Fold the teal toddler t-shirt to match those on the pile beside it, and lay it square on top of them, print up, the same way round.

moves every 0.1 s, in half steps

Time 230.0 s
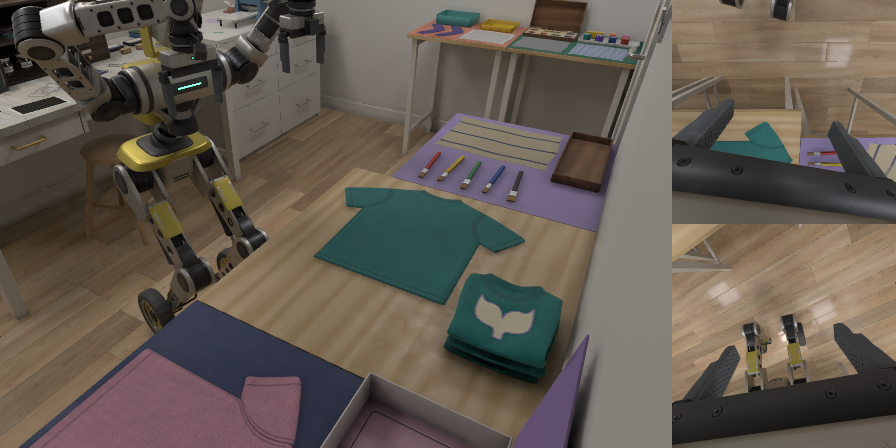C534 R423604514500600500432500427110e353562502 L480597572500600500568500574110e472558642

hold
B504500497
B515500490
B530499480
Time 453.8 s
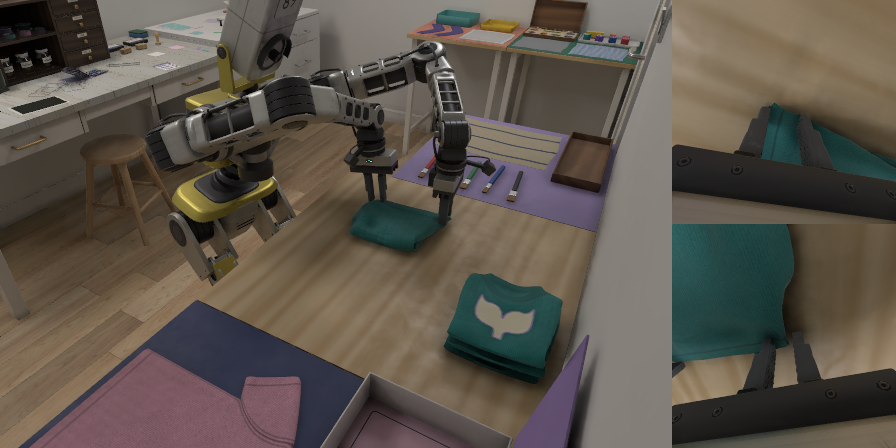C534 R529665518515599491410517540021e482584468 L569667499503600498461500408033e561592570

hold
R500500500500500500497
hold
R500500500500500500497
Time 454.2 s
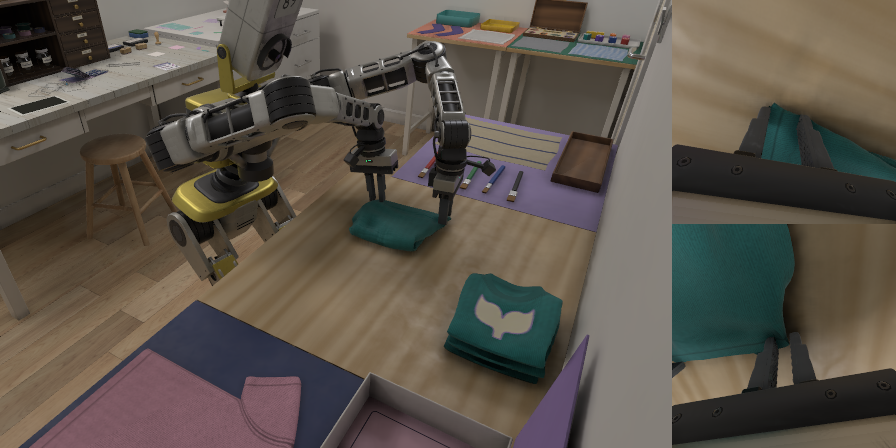C534 R529665518515599491410517540015e482584468 L569667499503600498461500408033e561592570

hold
R500500500500500500497
hold
R500502500500500500497
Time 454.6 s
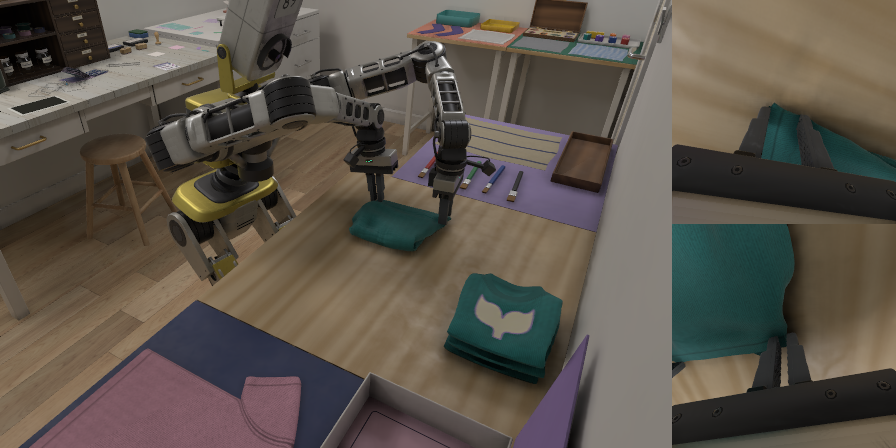C534 R529665518515598491410517540009e482584468 L569667499503600498461500408033e561592570

hold
R500500500500500500497
hold
hold
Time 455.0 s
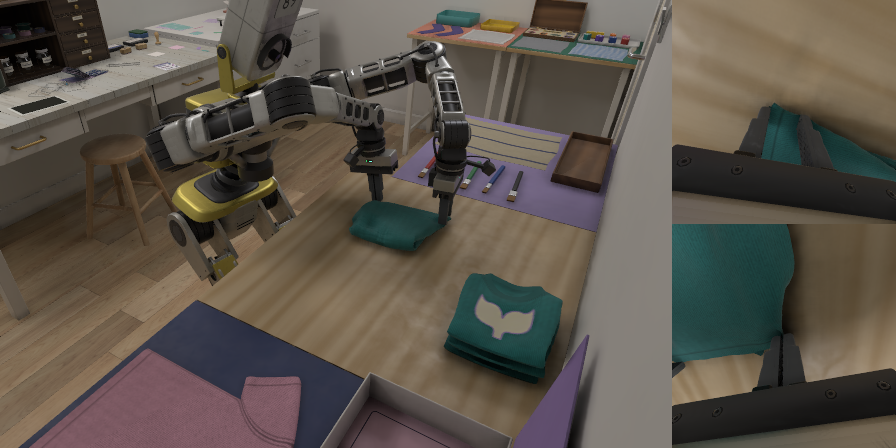C534 R529665518515598491410517540002e482584469 L569667499503600498461500408033e561592570

R500500500500500500506
hold
hold
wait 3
L500504500
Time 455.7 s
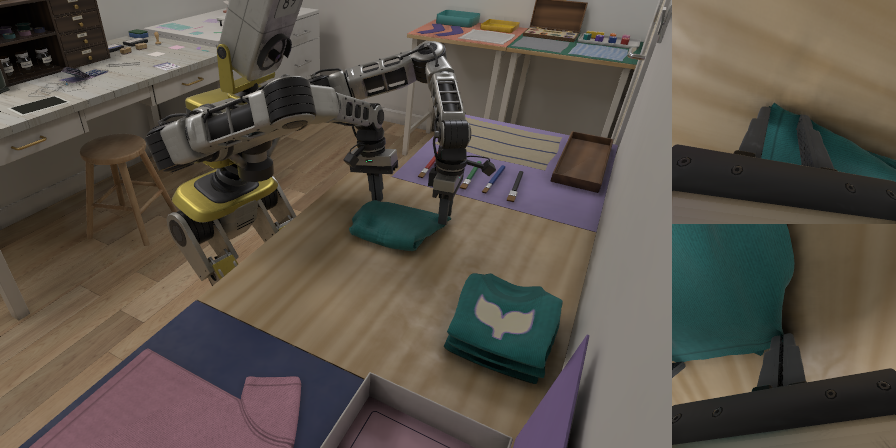C534 R529665518515598491410517540002e482584469 L569667499503600498461500408033e561592570

L500506500
L500508500
L500510500
hold
hold
L500506500
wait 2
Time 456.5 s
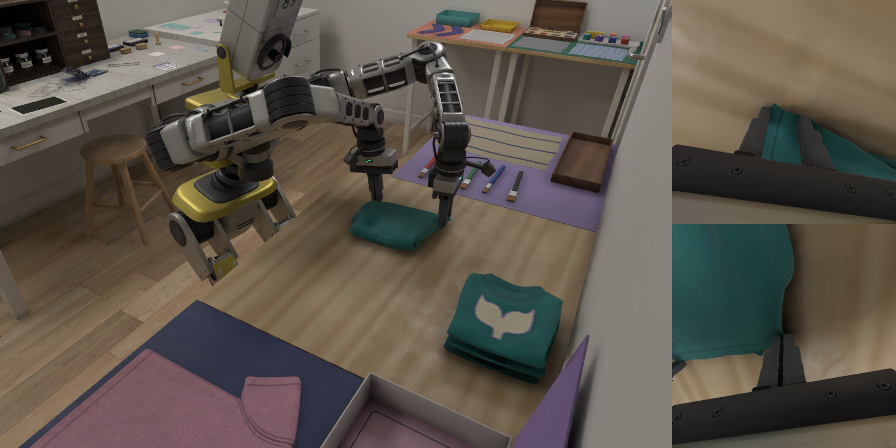C534 R529665518515598491410517540002e482584469 L569667499503600498461500408033e561593569

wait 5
L500504500500500500497
hold
L500506500500500500497
hold
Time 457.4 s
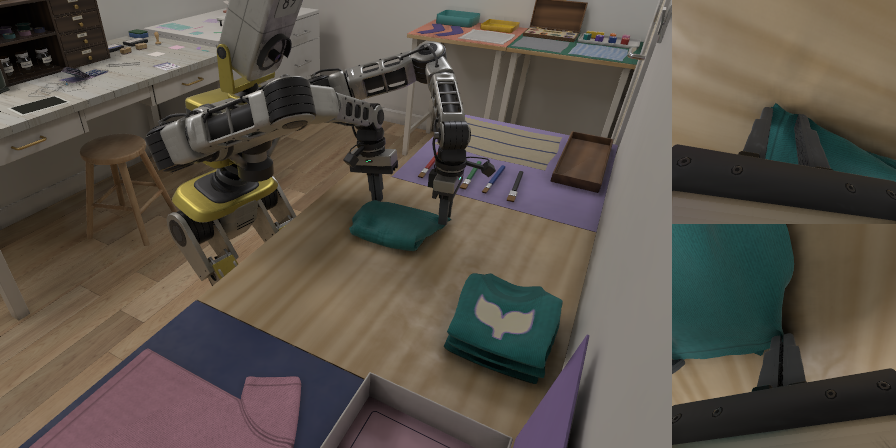C534 R529665518515598491410517540002e482584469 L569667499503600498461499408027e561593569

L502506502502500500497
hold
L500506502500500500497
hold
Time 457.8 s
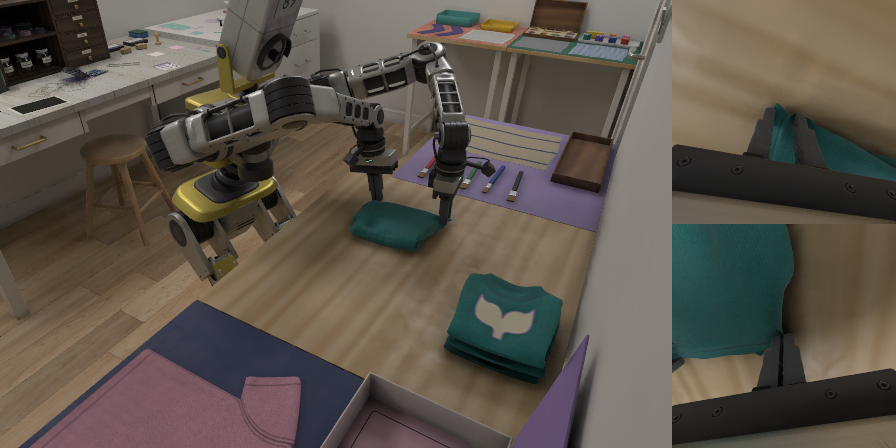C534 R529665518515598491410517540002e482584469 L569667499503600498461500408023e561593569

L500506500500500500497
hold
L500508500502500502497
hold
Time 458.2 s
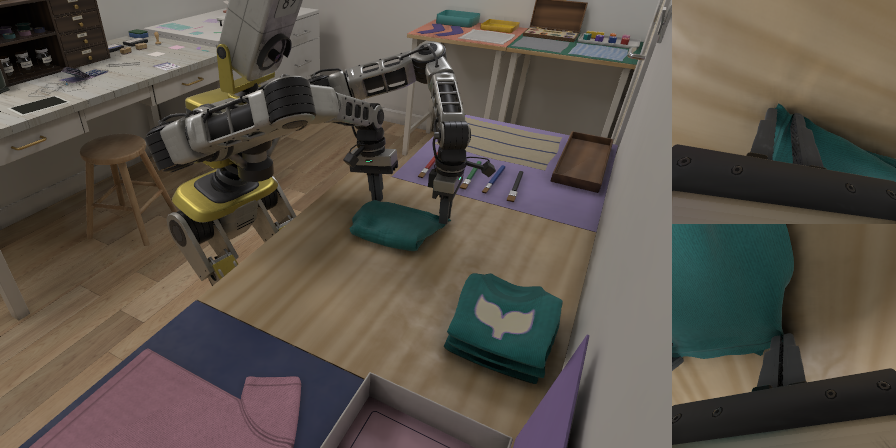C534 R529665518515598491410517540002e482584469 L569667499503600498461499408018e561593569

L500506502500500500497
hold
L500508502500500500497
hold
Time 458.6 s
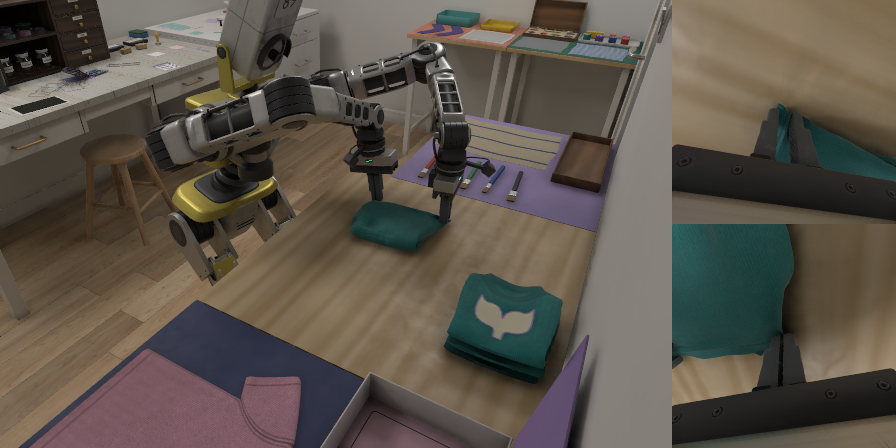C534 R529665518515598491410517540002e482584469 L569667499503600498461499408014e561593570

L500508500502500500497
hold
L500508502500500500497
hold
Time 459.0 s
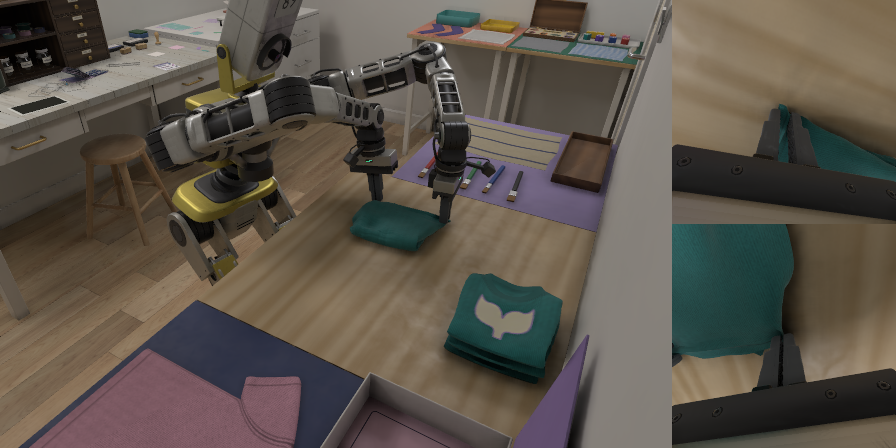C534 R529665518515598491410517540002e482584469 L569667499503600498461500408011e561593569

L502508502500500500497
hold
hold
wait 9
R502496498 L500504500
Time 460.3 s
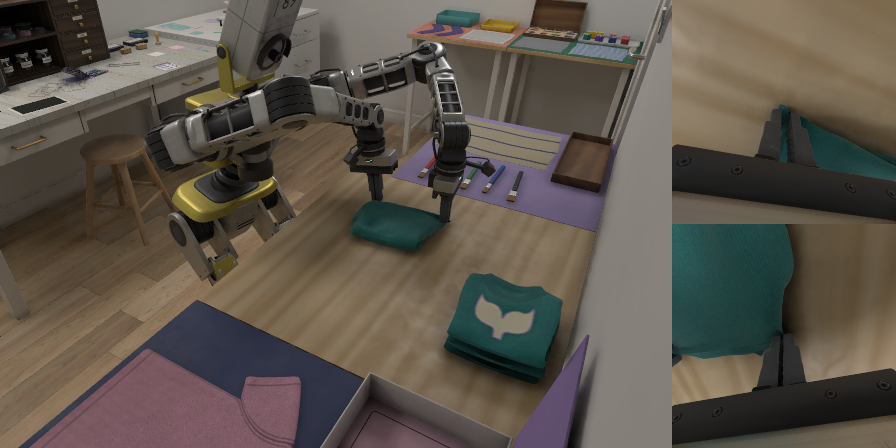C534 R529665518515598491410517540002e482584469 L569667499503600498461499408009e561593570

R502490498 L500496500
R502480498 L500484500
R500474498 L500474498500500500497
R499472496 L499468496
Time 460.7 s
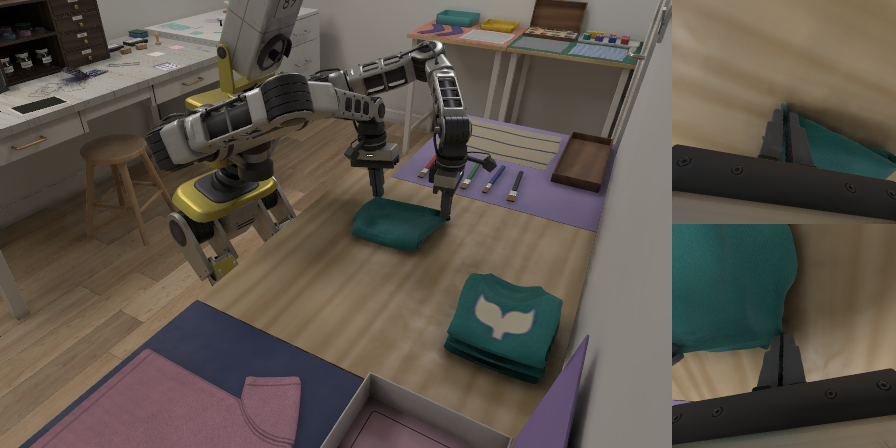C534 R530661517515598491410517540002e481582468 L569664499503600498461499408005e561592570

R499472494 L497466495
R498472491 L497466493
R497474493 L497470493
R497480493 L497476493500500500506
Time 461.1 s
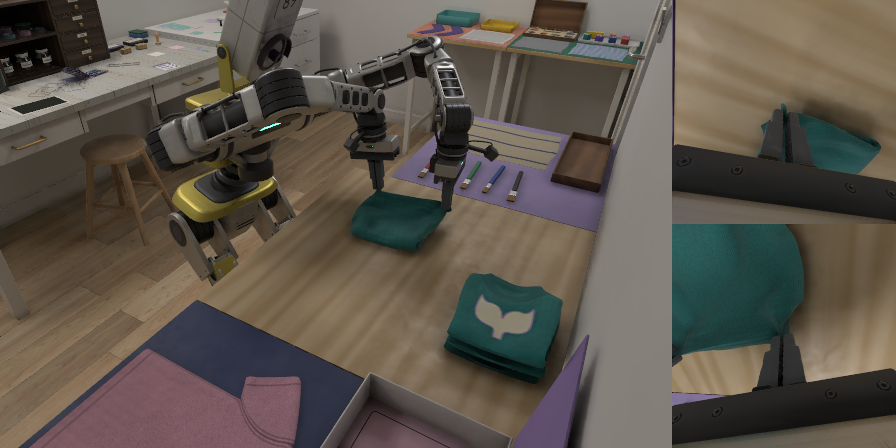C534 R529655516515598491410517540002e479579466 L568657498503600498461499408005e560589570

R497486495 L497484495
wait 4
L500500500
hold
hold
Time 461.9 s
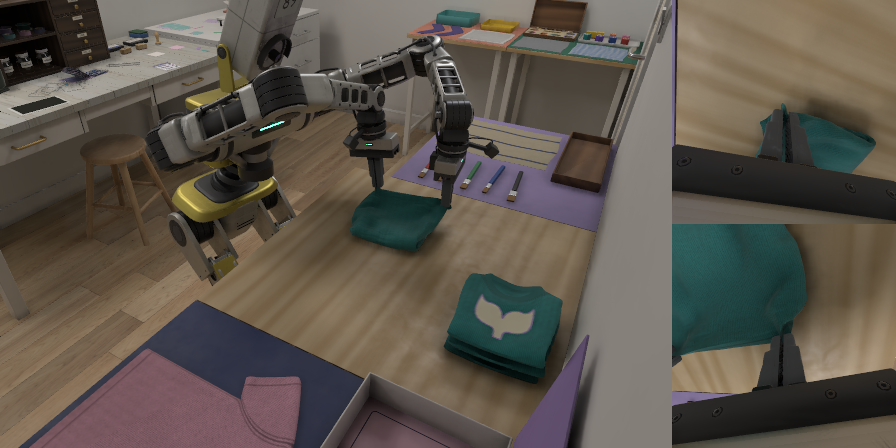C534 R529653515515598491410517540002e478579465 L568654497503600498461499408006e560588569

R500496498 L500498498
R501492496502498500500 L498494498
R499486494502496500500 L497486495
R497482493502494502500 L496480491
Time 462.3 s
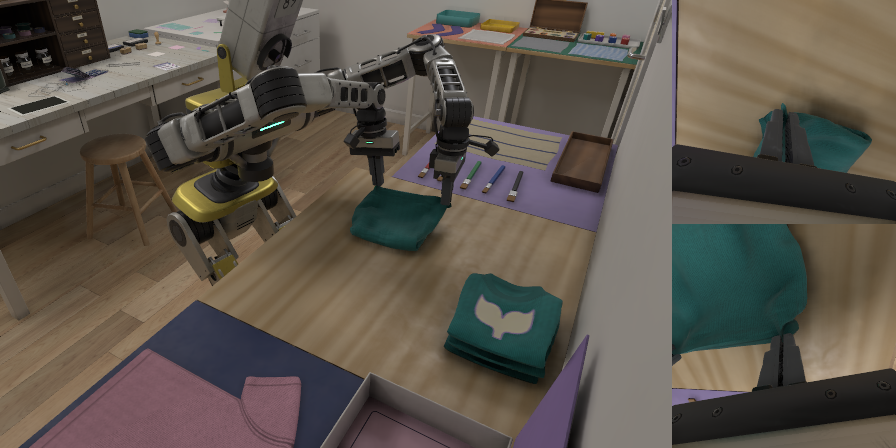C534 R529652514515599492409517539002e478578464 L568653496503600498461499408006e560588569

R498474489502490502500 L494474489
R499466485504488501500 L491470486498502500500
R496460481506488501500 L490462479
R493456476505486503500 L489458477498502502500
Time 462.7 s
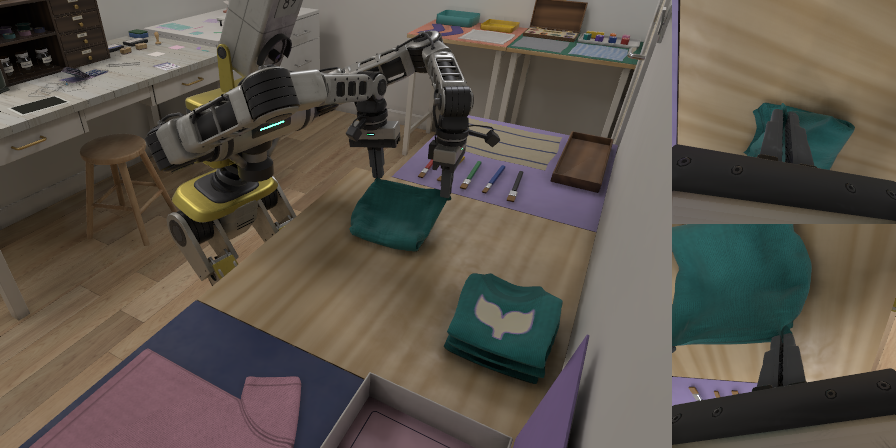C534 R528643511514599497406514531002e475577459 L566645492503600497460498408006e559585566

R492454472503484505500 L485456472498502502500
R489454467503482505500 L484456468498502500500
R486458462505482503500 L481458463498502500500e484476468
R483462457507482504500e468494458 L480460461498502500500
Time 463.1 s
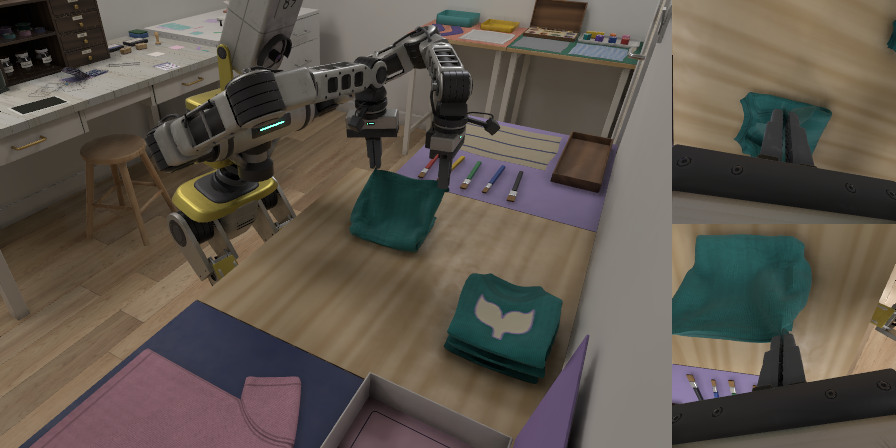C534 R525633503511599502402511518002e470576451 L562635485503600495458497409006e556581561

R481466455505482503500 L480464459496502499500
R479468453505482503500 L479468455
R478472450505482503500 L478474452498502500500
R476476448505482505500 L476478450498502500500
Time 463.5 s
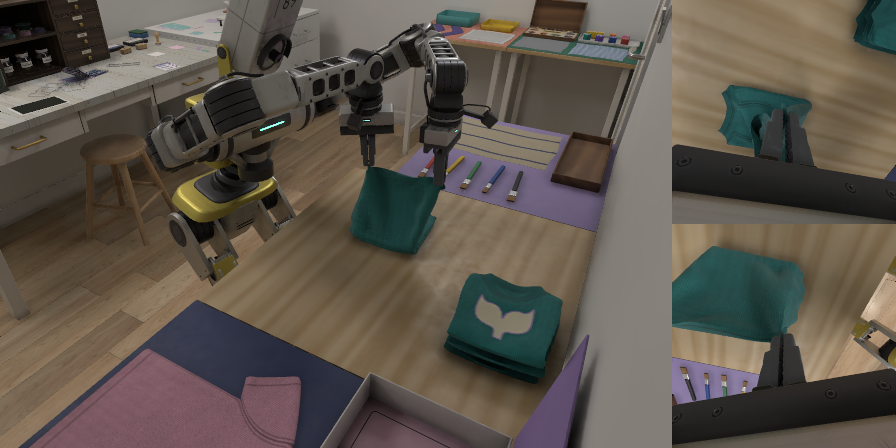C534 R520626492508599508400508504002e462576442 L557629475503600493457495410006e553577552

R476482450505482505500 L476482450496502499500
R476486448505484503500 L476484448
R474490447505484503500 L476490448498502500500
R472494447505482503500 L474494447498502500500
